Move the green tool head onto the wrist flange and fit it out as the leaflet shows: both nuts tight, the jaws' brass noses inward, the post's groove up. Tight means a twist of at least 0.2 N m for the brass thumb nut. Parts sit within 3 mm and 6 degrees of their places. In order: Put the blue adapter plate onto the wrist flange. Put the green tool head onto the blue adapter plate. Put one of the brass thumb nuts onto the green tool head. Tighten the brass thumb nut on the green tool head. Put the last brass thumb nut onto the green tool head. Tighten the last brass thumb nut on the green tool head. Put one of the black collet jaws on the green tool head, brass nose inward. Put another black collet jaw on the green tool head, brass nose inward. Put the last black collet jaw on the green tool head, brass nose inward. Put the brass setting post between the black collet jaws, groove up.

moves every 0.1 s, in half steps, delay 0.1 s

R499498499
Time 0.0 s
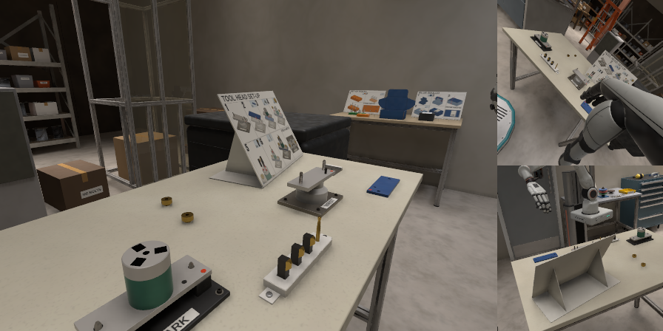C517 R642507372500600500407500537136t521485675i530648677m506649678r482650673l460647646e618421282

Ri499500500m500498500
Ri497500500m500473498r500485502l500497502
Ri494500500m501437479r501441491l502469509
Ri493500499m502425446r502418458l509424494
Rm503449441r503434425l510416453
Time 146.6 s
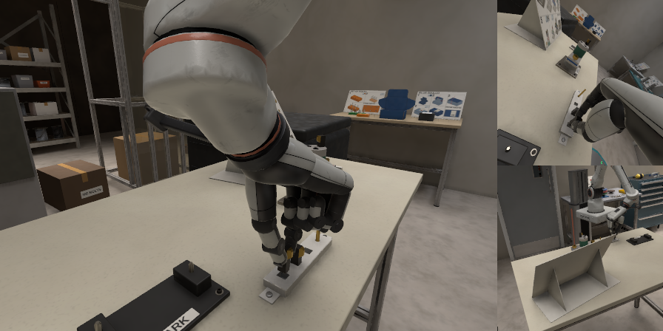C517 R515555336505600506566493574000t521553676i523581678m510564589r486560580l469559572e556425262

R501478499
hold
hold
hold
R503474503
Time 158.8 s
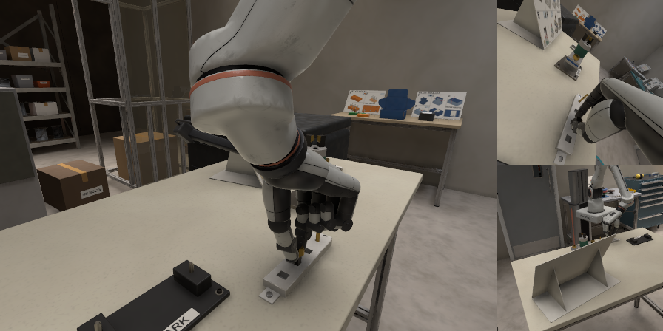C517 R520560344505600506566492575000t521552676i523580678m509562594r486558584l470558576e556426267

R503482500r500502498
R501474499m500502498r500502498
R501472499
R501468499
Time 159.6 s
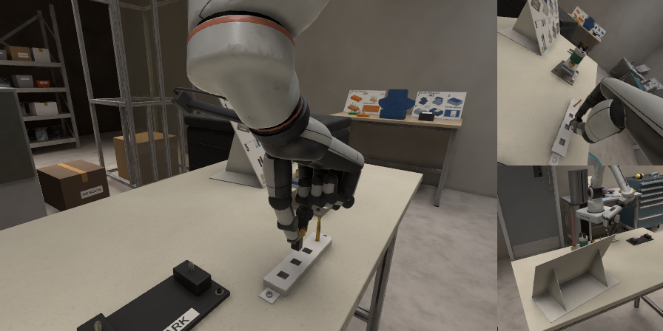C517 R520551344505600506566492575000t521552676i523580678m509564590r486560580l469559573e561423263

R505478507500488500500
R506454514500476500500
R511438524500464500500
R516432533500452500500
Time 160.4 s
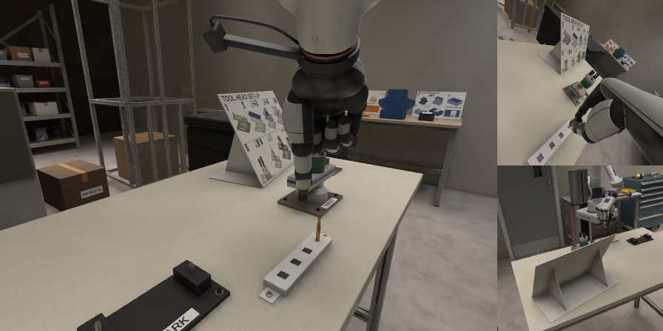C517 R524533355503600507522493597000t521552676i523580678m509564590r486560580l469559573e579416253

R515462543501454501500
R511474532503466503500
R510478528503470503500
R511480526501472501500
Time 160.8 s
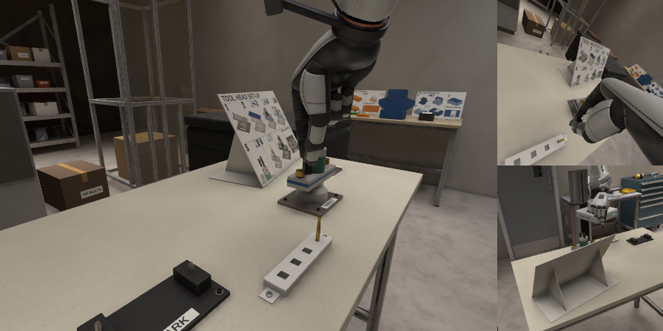C517 R527525363501600506487494599000t521552676i523580678m509564590r486560580l469559573e585415250

R511482526500474503500
R510484525500476503500
R508486524501476501500
R508488524500476500500
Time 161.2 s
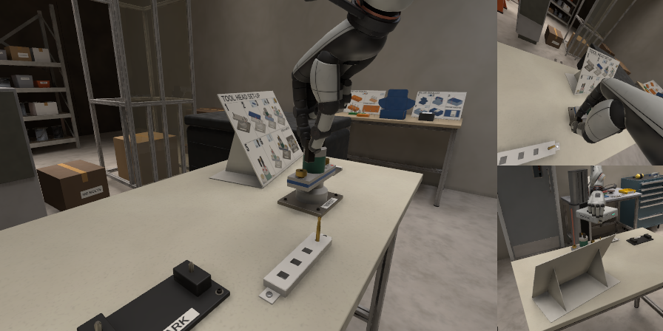C517 R529521369499600506468493594000t521552676i523580678m509564590r486560580l469559573e586415252

R510486525500476500500
R510486528500474500500
R510488528499474501500
R510488528500472503500
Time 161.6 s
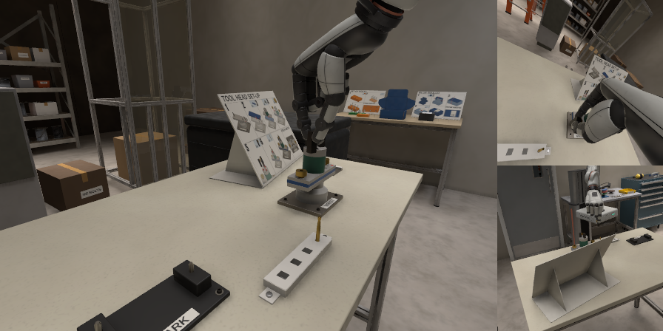C517 R531519375498600506450494587000t521552676i523580678m509564590r486560580l469559573e585416256

R510486531501470501500
R513486539500464500500
R517486550499456501500
R522488563499450501500
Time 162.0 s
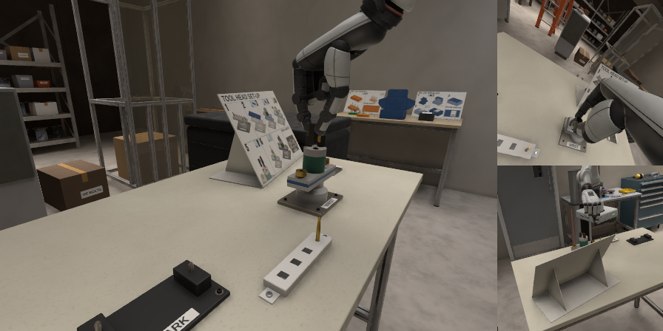C517 R533516382497600505431494572000t521552676i523580678m509564590r486560580l469559573e585418265

R525492571499446501500
R525502574499446501500
R525514571499450501500
R521524557500460500500
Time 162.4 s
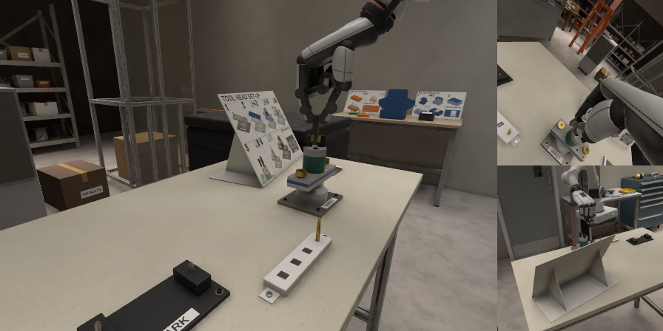C517 R538514397495600504408494540000t521552676i523580678m509564590r486560580l469559573e585429287

R514532535500474500500
R506530514500488500500
R503516503
hold
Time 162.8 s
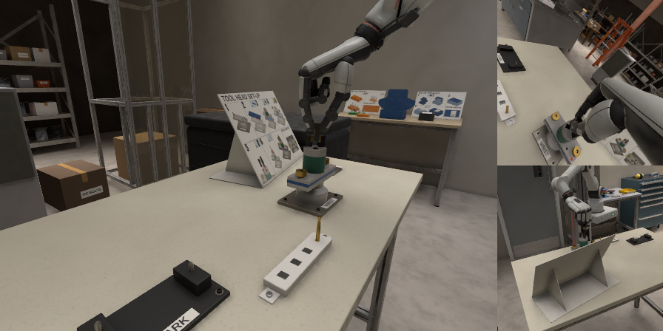C517 R541520406494600502402494519000t521552676i523580678m509564590r486560580l469559573e586441303

hold
hold
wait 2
R498498496
hold
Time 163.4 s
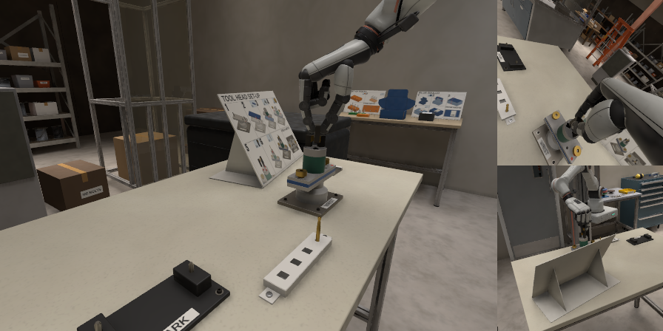C517 R541521407495600502402494519000t521552676i523580678m509564590r486560580l469559573e586441303

hold
hold
hold
R501502496
R501508496
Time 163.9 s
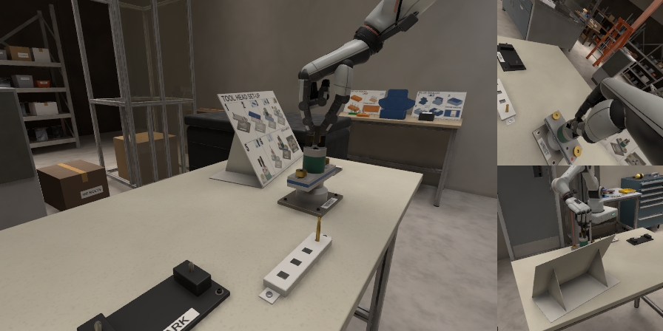C517 R541521406495600502402494519000t521552676i523580678m509564590r486560580l469559573e586441303

R501510499
R501508499499500499500
R500508497
R500508497
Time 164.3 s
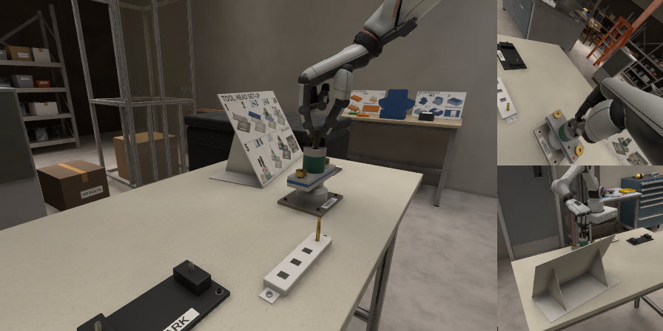C517 R541523406495600502402495519000t521552676i523580678m509564590r486560580l469559573e586441303

R500508497
R500508497
R500508497
R501508496
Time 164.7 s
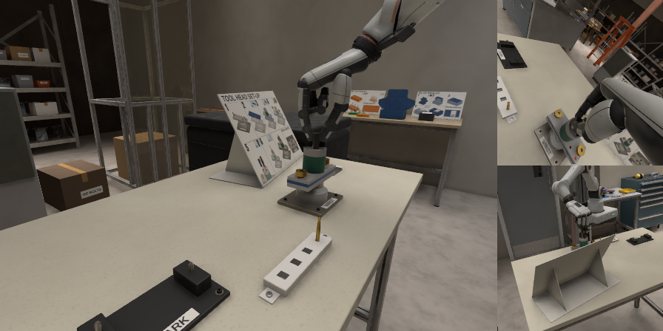C517 R541526406495600502402495519000t521552676i523580678m509564590r486560580l469559573e586442304

R503508497
R501508499
R500508497
R500506497t502514496m500500499r499501499
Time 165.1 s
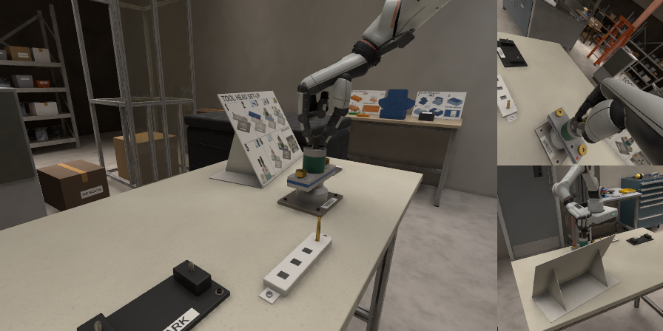C517 R541528406495600502402495519000t521552676i523580678m509564590r486560580l469559573e586442304

R500498497
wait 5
Rt502511497i502489497
Rt501504499i501496499
Rt500499500i500501500
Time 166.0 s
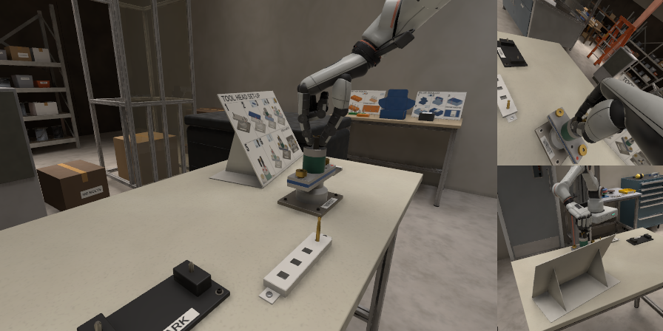C517 R541528406495600502402495519000t521551676i523580678m509564589r485561580l469559572e586442304

Rt500499500
Rt500498500i499502500
Rt500498500i499502500
hold
Ri500502500m500499502r500499501l500499501
Ri500502500m500498507r500500505l501497504
Rt500499500i500502500m500496508r501498505l500497508
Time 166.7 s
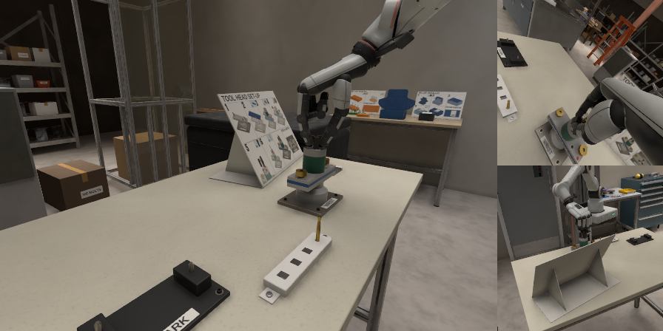C517 R541528406495600502402495519004t521548676i523583678m509564590r485560580l469559573e586442304

Rm499499509r501498509l500500505
Rr500498507l501500503
Rm500501506r500499506l501500502
R501496499m500500506r500500504l501498505
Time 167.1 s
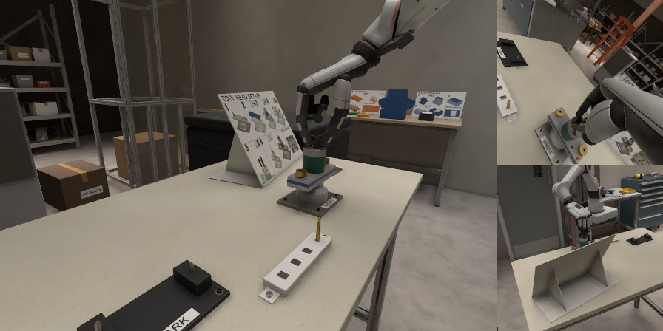C517 R541528406495600502402495519004t521548676i523585678m509562600r486557590l469557580e586442304

R501480496t501504499i500496499m500500503r500500501l501499503
R500462492503502500500t500501500i499500500m500500502r500500501l501500503
R496460475507514495500t500503499i500498499m500500499l500500501
R492472455511528494500t500499501i500502501m500500501l500500501
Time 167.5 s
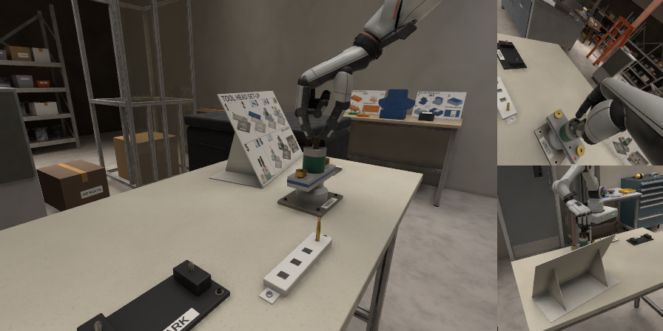C517 R541523406496600503402495521002t521550676i522584678m509561605r486557593l470556584e586441302

R489490444514536491500
R489512444516542488500
R489528447516544488500t500499500
R492528455514538488500
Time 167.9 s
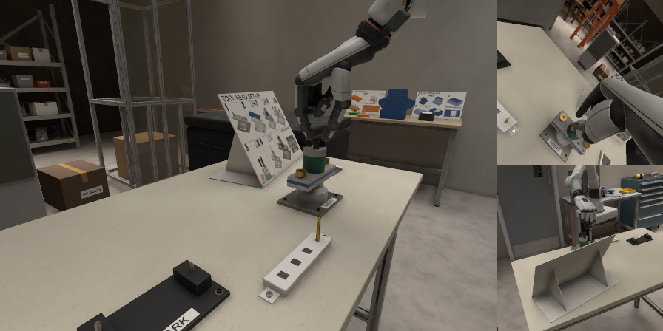C517 R539524395505599513412498548003t521549677i522585679m509561606r486557593l470555585e584426283

R493524464512532487500
R493520469511530488500
R493514475509524490500
R493510481507516493500
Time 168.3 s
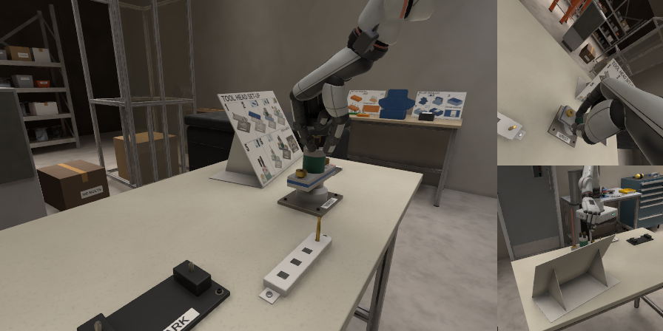C517 R538529388517597518427500568004t521548677i522585679m509561606r486557593l470555585e582420270

R495508485505514494500
R496508486505516494500
R496508483505516494500
R495510482507516493500
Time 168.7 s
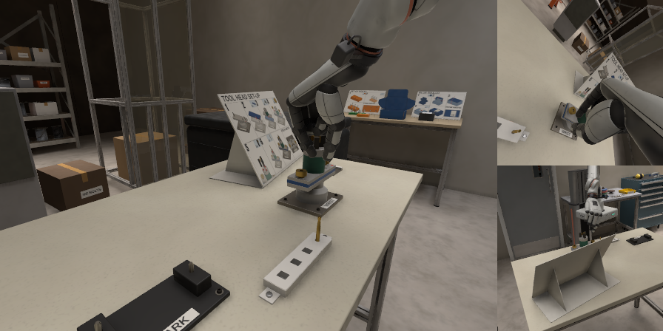C517 R538531385523595519436500577004t521548677i522585679m509561606r486557593l470555585e581419266

R495510482507516493500
R494510483505516494500
R495510482504518493500
R496510483505518491500
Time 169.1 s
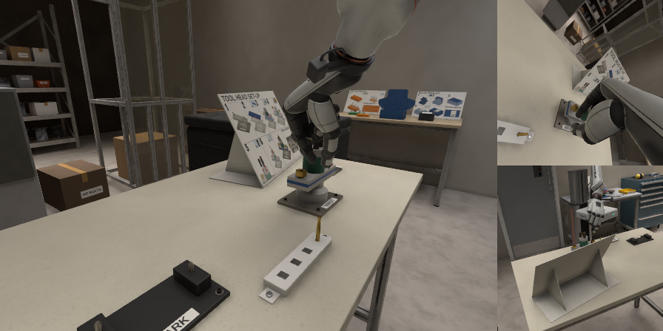C517 R537533381529594520446499584004t521548677i522585679m509561606r486557593l470555585e579419264

R495510485507518493500
R493514478508522491500
R491522465511534485500
R486528455514546478500
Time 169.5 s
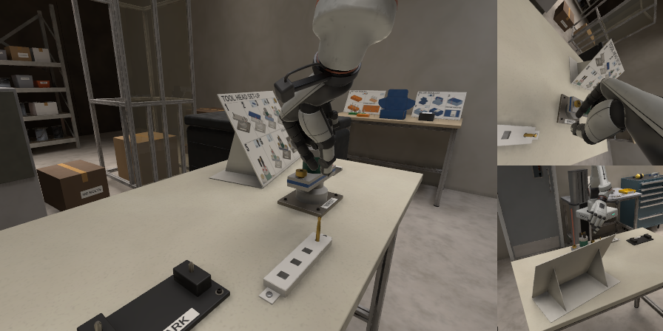C517 R536536377538590518460498592004t521548677i522585679m509561606r486557593l470555585e576419264

R483532450514548475500
R485534446513546474500
R486534444510544477500
R488534451506536478500
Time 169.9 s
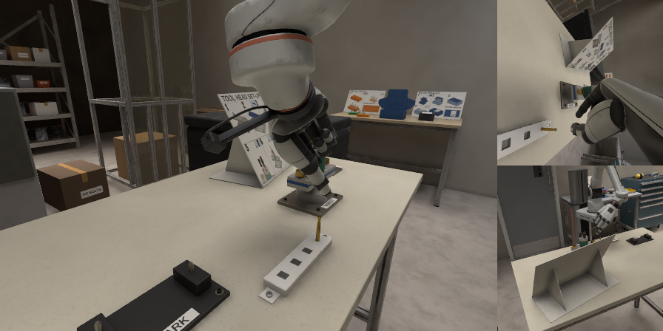C517 R533542366557581511494491599004t521548677i522585679m509561606r486557593l470555585e562425269

R494534471502520486500
R501530484498508493500
hold
hold
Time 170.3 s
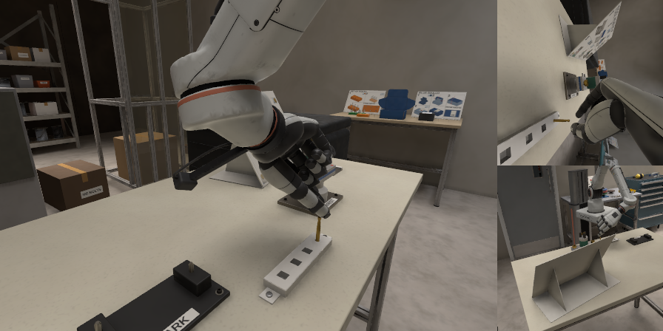C517 R532549360565576504506489599004t521548677i522585679m509561606r486557593l470555585e551431273

hold
R501500499
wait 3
R503500500
hold
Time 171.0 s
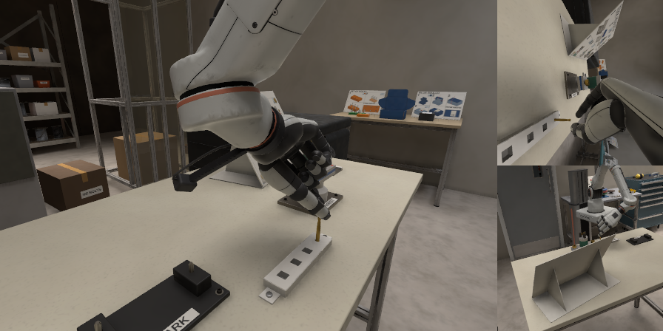C517 R532549360565576504506490599004t521548677i522585679m509561606r486557593l470555585e551432274

hold
hold
R500512497
R500528497
R501534499
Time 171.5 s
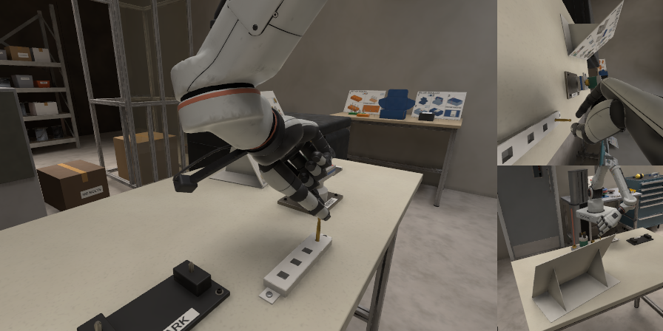C517 R532550360565576504506490599004t521548677i522585679m509561606r486557593l470555585e550432274

R501530499
R501516499
hold
hold
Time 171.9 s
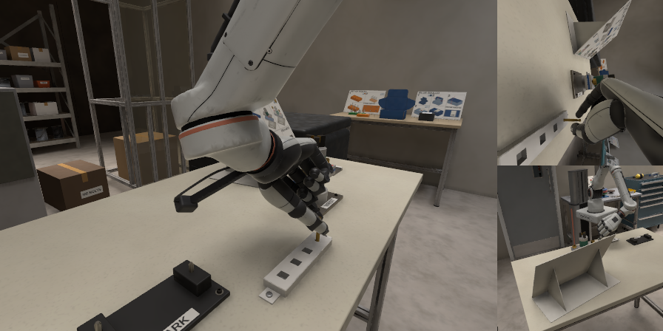C517 R532556360565576504506490599004t521548677i522585679m509561606r486557593l470555585e548435276

hold
hold
Rt500505500i500494500
hold
Rt500505500i501493500
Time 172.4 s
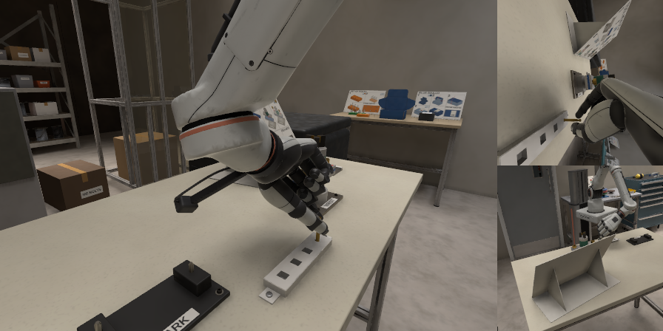C517 R532556360565576504506490599000t521551677i522582679m509561606r486557593l470555585e548435276

Rt500505500i501493500
Rt500502500i501495500
Rt501504499i501495498m500500499l500500499
Rt501508497i501491496m500500495r500500496l501500496
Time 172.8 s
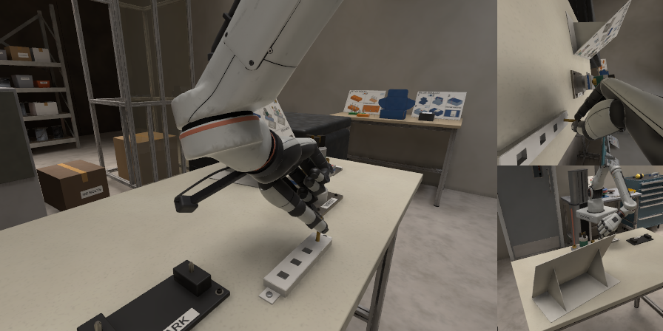C517 R532556360565576504506490599000t521553677i523578680m509561606r486557593l470555585e548435276

Rl501501496
Rt501510497i501491497m500500495r500500496l501501496
Rm500500495r500500496l501501496
Rt502509498r500500496
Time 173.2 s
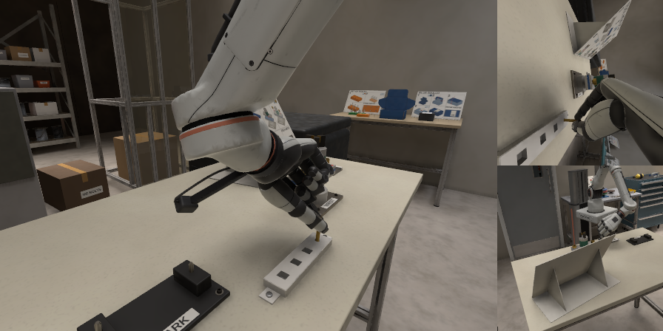C517 R532556360565576504506490599000t521554677i523577678m509562600r486557589l470556580e548435276

Rm500500496r499501496l500501497
Rm500500496r499501496l500501497
R501494499
R501488499m500500496r500501497l500501497
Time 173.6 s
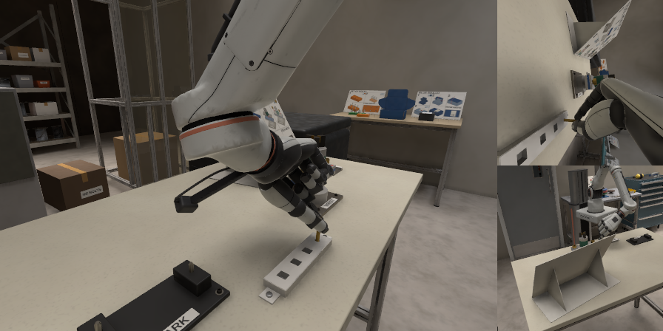C517 R532556360565576504506490599000t521554677i523577679m509562594r486558583l470558575e548435276

R501482499
R501480499m500501497r500502498l500501498
R501474499
R503462500m500502498r499502499
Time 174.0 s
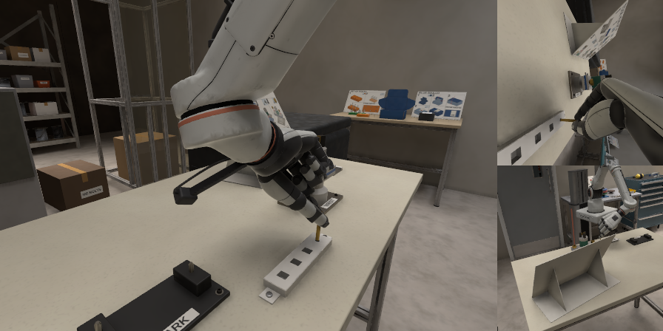C517 R532553360565576504506490599000t521554677i523577678m509563590r486559581l469559573e549434275

R504464498
R503480497
R501496499
hold
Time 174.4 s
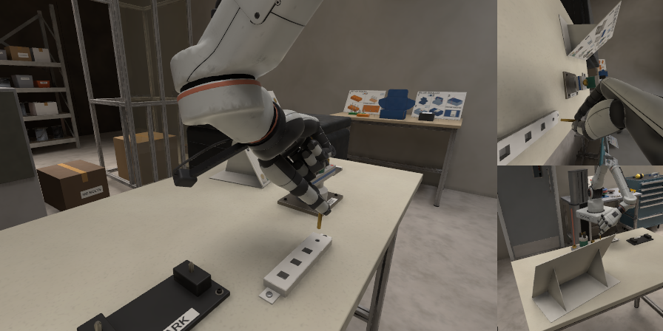C517 R532547360565576504506490599000t521554677i523577678m509564589r485560580l469559572e552431273

hold
R502476504500498500500
R503450511500496500500
R507426522500492500500
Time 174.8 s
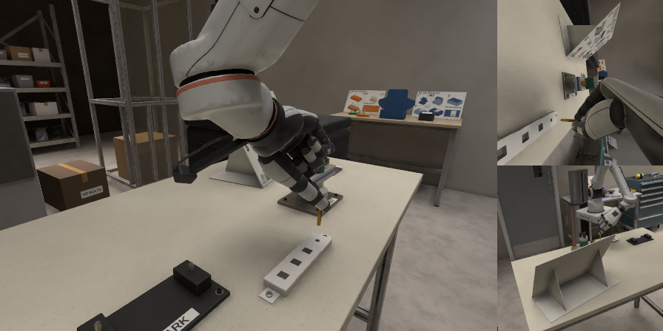C517 R532544361565576505505490599000t521554677i523577678m509564589r485560580l469559572e552431273

R509416532500490500500t503510497i501492498r500501499
R509412543500488500500
R511418550500486500500
R512424562500484500500
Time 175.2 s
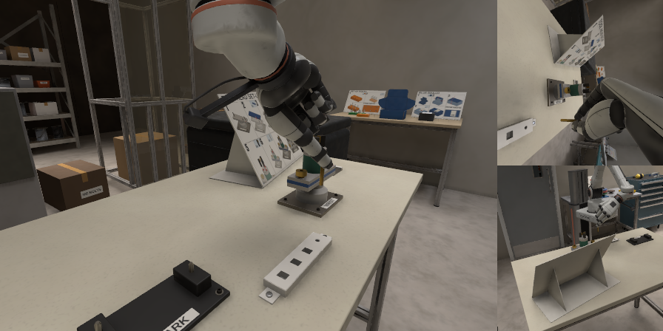C517 R534527369564576510497490599000t521554677i523577679m509564589r486561580l469559572e560425269

R512430567500484500500
R514436574500484500500
R515444579500484500500
R515456581501484501500
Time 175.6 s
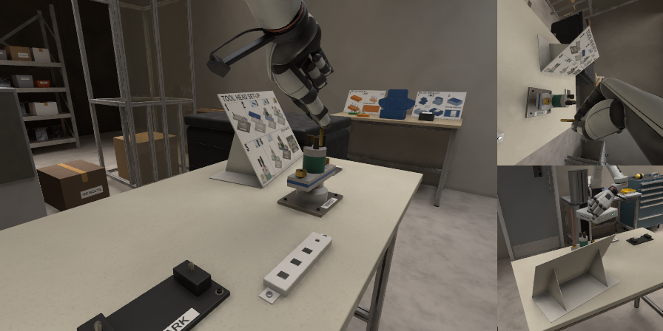C517 R537512385563576516485492598000t521554677i523577679m509564589r486561580l469559572e566423269

R516466587501484501500
R516484587501486501500
R514502583501488501500
R510522555501492501500
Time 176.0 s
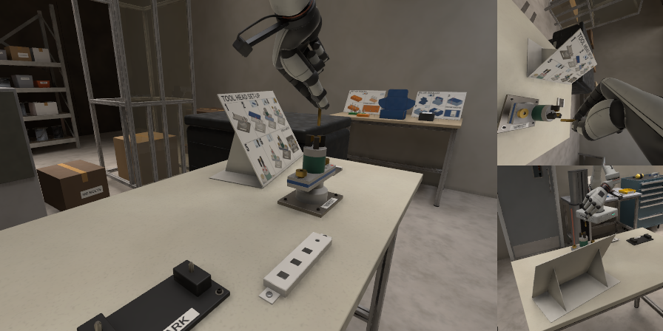C517 R540506404561576522475493597000t521554677i523577679m509564589r486561580l469559572e567426276

R507532525
R503522506
R500508497503498500500
R498498496
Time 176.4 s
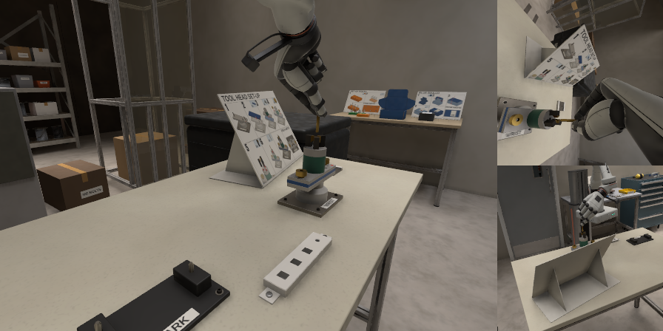C517 R541511411561576523473493596000t521554677i523577679m509564589r486561580l469559572e566429281

hold
R501498499501498501500
hold
R503500497501500501500
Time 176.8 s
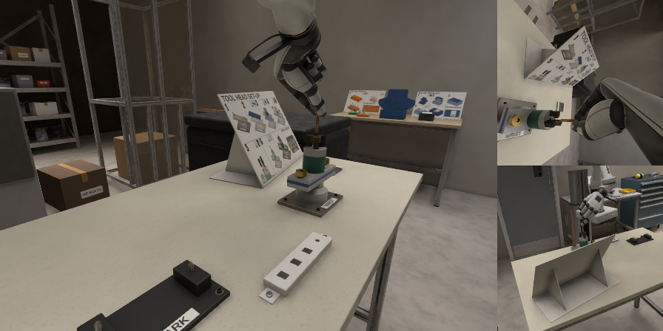C517 R541512410560576524471492595000t521554677i523577679m509564589r486561580l469559572e566429281

R501504496503500503500
R501508496
R501510496
R501510499
